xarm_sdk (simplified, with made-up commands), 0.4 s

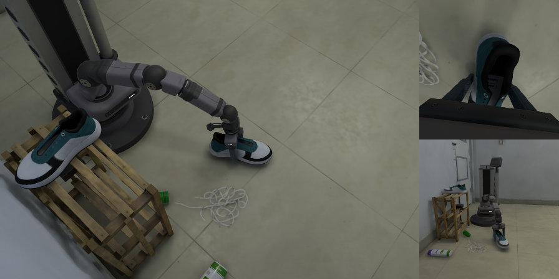R 615 264 46, 13 9 -99, -56 83 1, 91. Camera 1027 -346 1409, -34 36 -87, 74 67 -1
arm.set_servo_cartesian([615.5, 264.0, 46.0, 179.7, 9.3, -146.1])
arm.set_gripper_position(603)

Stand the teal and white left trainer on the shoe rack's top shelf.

arm.set_servo_cartesian([616.5, 264.3, 92.4, 179.7, 9.5, -146.1])
arm.set_gripper_position(537)
